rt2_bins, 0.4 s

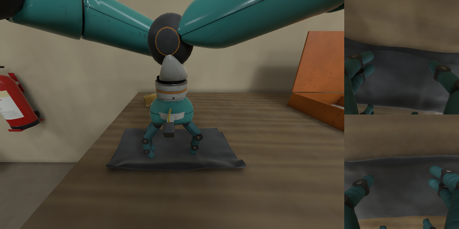R 422 0 48, 3 -1 -100, 0 100 -1, 89, tips 0 -54 146, 12 53 147, -12 53 147. L 561 0 48, -2 0 -100, 11 -99 0, 89, tips 0 53 145, 12 -52 147, -12 -52 146. Base. Head 0 28. Camera 199 0 269, 88 0 -47, 0 -100 0

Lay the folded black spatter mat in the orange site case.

0 128 128 121 128 128 127 73 128 128 128 128 128 128 128 128 128 128 128 121 128 128 128 76 128 128 128 128 128 128 128 128 128 128 128 128 128 128
